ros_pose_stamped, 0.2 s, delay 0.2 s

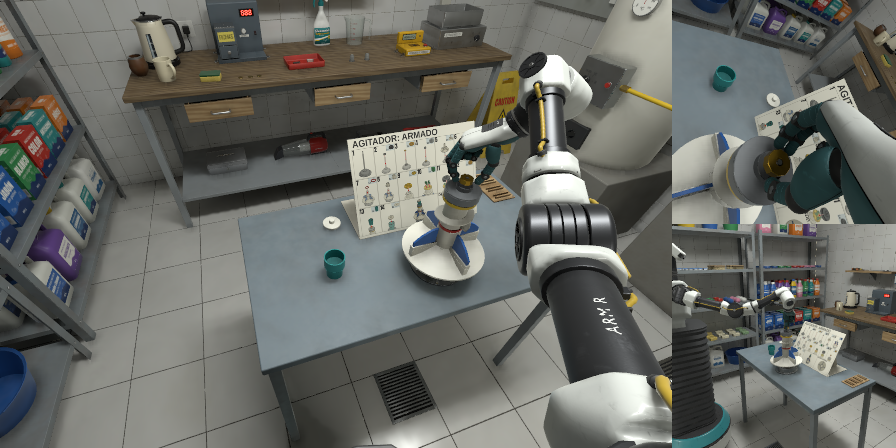R 560 -497 307, 0 0 -100, 64 77 0, 32, tips 15 23 124, 23 70 125, 7 70 125, -10 40 66, -21 39 59. Base. Head -18 42. Camera 89 -31 733, 68 -23 -70, -31 -95 1
pose: {position: {x: 0.5603, y: -0.4972, z: 0.3073}, orientation: {x: -0.338, y: -0.941, z: 0.001, w: 0.001}}
gripper: {position: 0.0322}
thumb: {thumb_x: 0.0147, thumb_y: 0.0230, thumb_z: 0.1242}
index: {index_x: 0.0234, index_y: 0.0700, index_z: 0.1250}
middle: {middle_x: 0.0065, middle_y: 0.0705, middle_z: 0.1255}
ring: {ring_x: -0.0099, ring_y: 0.0398, ring_z: 0.0658}
little: {little_x: -0.0215, little_y: 0.0392, little_z: 0.0593}
base: {forward: 0.0000, left: 0.0000, turn_left: 0.000}
head: {pan: -0.313, tilt: 0.734}

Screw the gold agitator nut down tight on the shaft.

pose: {position: {x: 0.5601, y: -0.4967, z: 0.3073}, orientation: {x: -0.449, y: -0.893, z: 0.004, w: 0.000}}
gripper: {position: 0.0138}
thumb: {thumb_x: 0.0162, thumb_y: 0.0378, thumb_z: 0.1209}
index: {index_x: 0.0231, index_y: 0.0628, index_z: 0.1237}
middle: {middle_x: 0.0061, middle_y: 0.0621, middle_z: 0.1230}
ring: {ring_x: -0.0099, ring_y: 0.0403, ring_z: 0.0638}
little: {little_x: -0.0210, little_y: 0.0392, little_z: 0.0573}
base: {forward: 0.0001, left: -0.0001, turn_left: 0.000}
